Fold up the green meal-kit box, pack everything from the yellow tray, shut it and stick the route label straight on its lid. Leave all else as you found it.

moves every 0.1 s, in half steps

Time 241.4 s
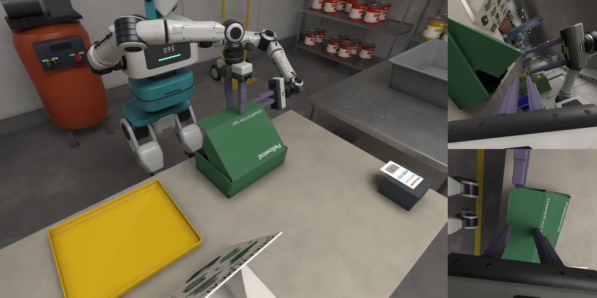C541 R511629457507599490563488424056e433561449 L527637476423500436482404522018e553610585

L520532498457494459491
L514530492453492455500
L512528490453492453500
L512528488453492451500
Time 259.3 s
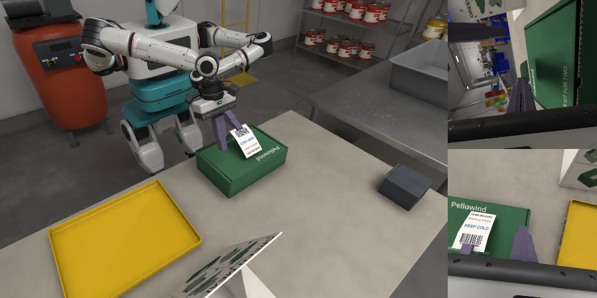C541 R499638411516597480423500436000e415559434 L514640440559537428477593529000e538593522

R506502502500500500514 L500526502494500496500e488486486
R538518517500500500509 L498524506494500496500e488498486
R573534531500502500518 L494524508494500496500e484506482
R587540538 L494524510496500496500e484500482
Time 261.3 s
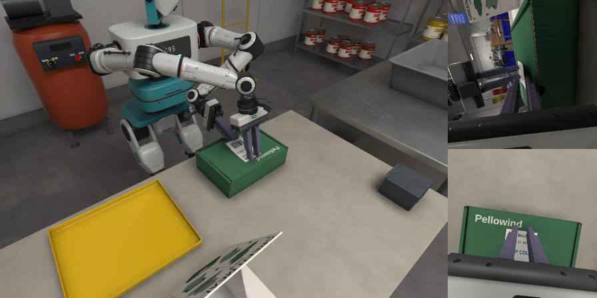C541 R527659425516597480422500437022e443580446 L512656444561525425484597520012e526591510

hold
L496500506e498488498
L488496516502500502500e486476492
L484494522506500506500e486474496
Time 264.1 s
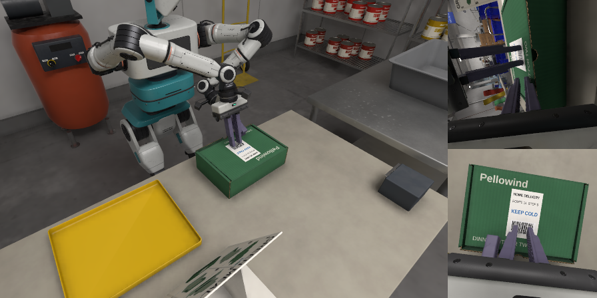C541 R512659444517596479422500437022e433565443 L521657457559535427478594527011e535582520

R488472484502500502510 L524478502506500504508
R477442464500500502530 L548446509510500506522
R467434445 L568434515510500508500
R455448433500500500535 L580442519512498510534e548452635
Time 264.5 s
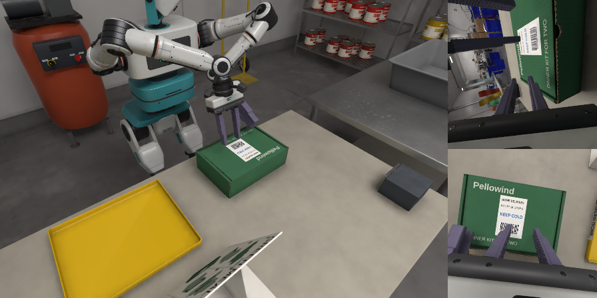C541 R506648435516597479422500437062e426561440 L533646460557543430473590533037e541570536

R451456425 L586450520514498510500e553492649
R451456425500500500519 L586450522514500510514e543518647
R451456429 L586450522512500510500e530528633
R451458429500500500519 L580454519510500508500e518534606
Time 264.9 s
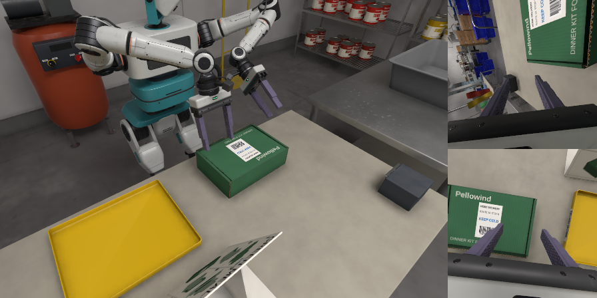C541 R495639419517596480422500437101e412558433 L551635464553554435466584542060e550572567

R449458425 L550472513506500504500e507522558
R453460431 L516492504
R471476459500502502500
R492492488 L500500500500500500500
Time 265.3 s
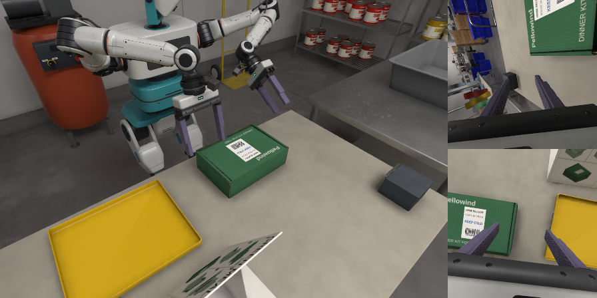C541 R487632407517597480422500437110e402558430 L555632465552556435465583543060e551575575

hold
R502500500
R500500498500500500500
hold
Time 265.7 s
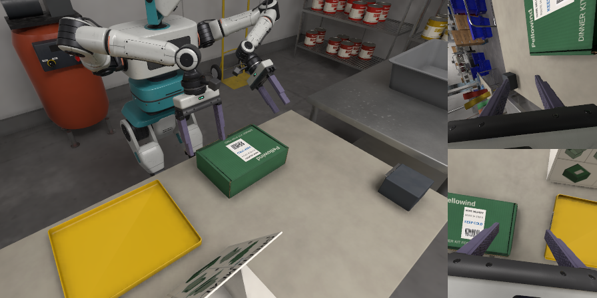C541 R487632407516597480422500437110e402558430 L556632465552556435464583543060e551575575

hold
hold
hold
hold
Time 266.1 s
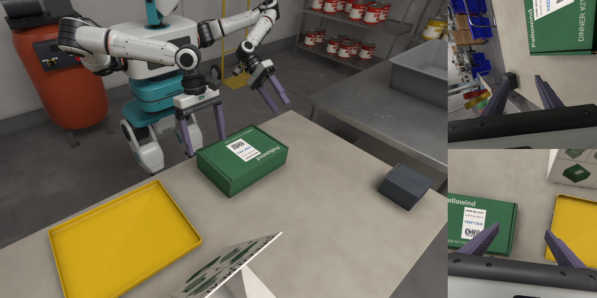C541 R487632407516597480422500437110e402558430 L556632465552556435465583543060e551575575

hold
hold
hold
hold
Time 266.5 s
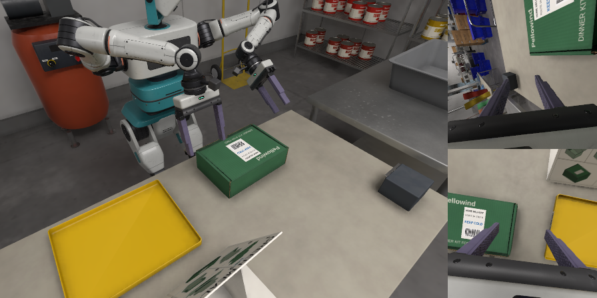C541 R487632407516597480422500437110e402558430 L556632465552556435465583543060e551575575

done
